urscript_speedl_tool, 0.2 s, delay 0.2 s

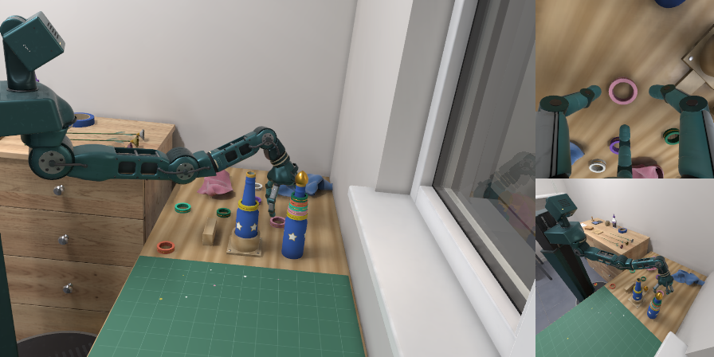R 101 697 1389, -1 100 -2, -100 -1 -8, 80, tips 0 -48 153, 42 24 153, -42 24 153. Base. Camera 759, 4 40 92, 100 -9 0

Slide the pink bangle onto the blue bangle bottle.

speedl(in_tool([0.001, 0.000, 0.002, 0.00, 0.00, 0.00]), a=5)
rq_move(117)
set_thumb([0.000, 0.000, 0.000])
set_index([0.000, 0.000, 0.000])
set_middle([0.000, 0.000, 0.000])
set_base([0.000, 0.000, 0.00])
